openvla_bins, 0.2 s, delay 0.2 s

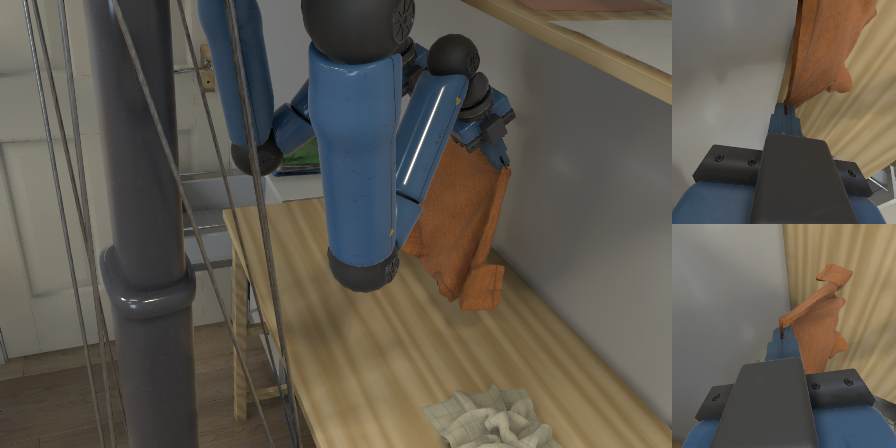R 275 -110 1105, 46 58 67, -78 63 -1, 3. L 179 -230 1286, 47 59 66, -78 62 0, 3. Base. Camera 1665, 7 -85 -52

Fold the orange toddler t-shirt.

118 129 125 141 140 143 15 142 128 130 137 143 142 0 128 128 128
